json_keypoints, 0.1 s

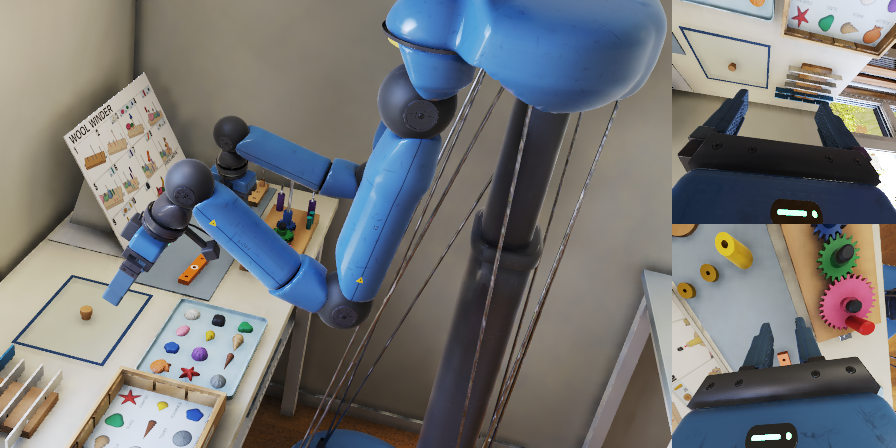R 453 -242 97, -4 -22 -98, -98 20 0, 33. L 482 285 248, 43 0 -90, 0 100 0, 94. Base. Camera 31 1371 1071, 10 -86 -50, -97 -20 15
{"right": {"points": [458.3, -216.6, 214.4, 479.2, -247.6, 97.4, 427.5, -237.3, 97.3]}, "left": {"points": [431.1, 284.9, 356.2, 482.2, 342.0, 247.7, 482.1, 228.0, 247.5]}, "base": [0.0, 0.0, 0.000]}

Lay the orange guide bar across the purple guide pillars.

{"right": {"points": [471.9, -178.4, 202.0, 497.9, -196.1, 82.8, 442.8, -187.6, 82.6]}, "left": {"points": [431.0, 285.2, 356.3, 482.2, 342.2, 247.8, 482.0, 228.2, 247.7]}, "base": [-0.1, 0.2, 0.000]}
